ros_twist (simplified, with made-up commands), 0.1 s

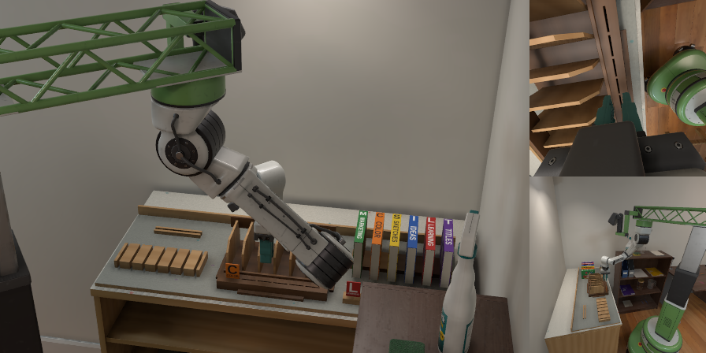R 589 192 121, 0 0 -100, -59 -81 0, 17. Base. Camera -151 -1291 1260, 39 79 -48, 89 -45 0

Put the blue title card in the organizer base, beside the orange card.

twist: {linear: {x: 0.183, y: -0.143, z: -0.008}, angular: {x: 0.00, y: 0.00, z: 0.00}}
gripper: {position: 0.017}
cmd_vel: {linear: {x: 0.000, y: 0.000}, angular: {z: 0.00}}
